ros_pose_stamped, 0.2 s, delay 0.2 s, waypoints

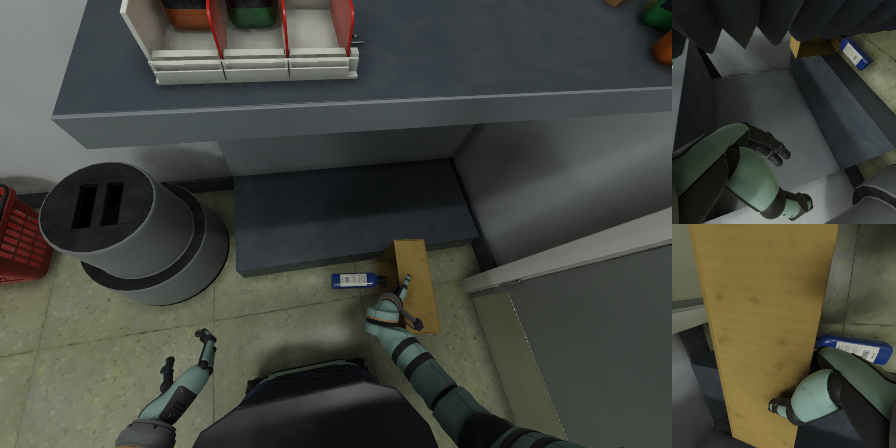R 424 -328 279, 67 -74 -6, -4 4 -100, 0, tips 11 33 104, 17 44 105, 3 44 105. L 333 190 525, 67 35 -65, -49 87 -3, 45, tips 13 -10 104, 17 -68 106, 3 -69 105. Base. Head -11 38. Camera 325 -17 1037, 37 -15 -92, -17 -98 10
right_pose: {position: {x: 0.4238, y: -0.3277, z: 0.2791}, orientation: {x: -0.259, y: 0.680, z: -0.641, w: 0.245}}
right_gripper: {position: 0.0000}
right_thumb: {thumb_x: 0.0113, thumb_y: 0.0332, thumb_z: 0.1037}
right_index: {index_x: 0.0173, index_y: 0.0438, index_z: 0.1045}
right_middle: {middle_x: 0.0031, middle_y: 0.0445, middle_z: 0.1052}
left_pose: {position: {x: 0.3328, y: 0.1902, z: 0.5254}, orientation: {x: -0.237, y: 0.876, z: 0.092, w: 0.409}}
left_gripper: {position: 0.0452}
left_thumb: {thumb_x: 0.0128, thumb_y: -0.0103, thumb_z: 0.1043}
left_index: {index_x: 0.0174, index_y: -0.0676, index_z: 0.1056}
left_middle: {middle_x: 0.0032, middle_y: -0.0685, middle_z: 0.1050}
base: {forward: 0.0000, left: 0.0000, turn_left: 0.000}
head: {pan: -0.196, tilt: 0.660}

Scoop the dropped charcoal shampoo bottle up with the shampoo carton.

right_pose: {position: {x: 0.4246, y: -0.3207, z: 0.2982}, orientation: {x: -0.269, y: 0.682, z: -0.638, w: 0.235}}
right_thumb: {thumb_x: 0.0146, thumb_y: 0.0543, thumb_z: 0.0936}
right_index: {index_x: 0.0169, index_y: 0.0336, index_z: 0.1006}
right_middle: {middle_x: 0.0042, middle_y: 0.0344, middle_z: 0.0993}
left_pose: {position: {x: 0.3330, y: 0.1901, z: 0.5252}, orientation: {x: -0.235, y: 0.876, z: 0.095, w: 0.410}}
left_gripper: {position: 0.0449}
left_thumb: {thumb_x: 0.0129, thumb_y: -0.0104, thumb_z: 0.1043}
left_index: {index_x: 0.0173, index_y: -0.0679, index_z: 0.1056}
left_middle: {middle_x: 0.0033, middle_y: -0.0682, middle_z: 0.1051}
base: {forward: -0.0003, left: 0.0001, turn_left: 0.000}
